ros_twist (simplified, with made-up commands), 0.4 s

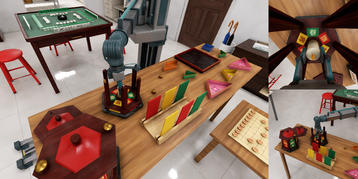R 422 674 94, -10 2 -99, 18 98 0, 38. Base. Camera 574 1157 577, -31 -65 -69, -92 39 5

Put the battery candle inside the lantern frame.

twist: {linear: {x: 0.000, y: 0.000, z: -0.002}, angular: {x: 0.00, y: 0.00, z: 0.00}}
gripper: {position: 0.056}
cmd_vel: {linear: {x: 0.000, y: 0.000}, angular: {z: 0.000}}
